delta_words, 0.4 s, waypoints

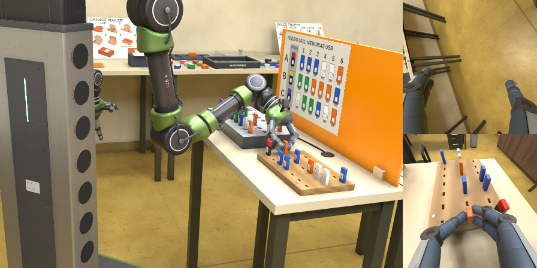R 282 460 1312, 9 62 -78, -98 -10 -19, 5, tips 0 -12 145, 12 11 146, -12 10 147. L -372 563 1813, 27 69 67, -26 72 -64, 126, tips 0 75 145, 12 -74 147, -12 -74 147. Base. Camera 1263, 2 31 95, 100 -5 0

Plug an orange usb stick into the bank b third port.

R up 21 close 5t500506497i500494498m500494498 L right 0 B500500500
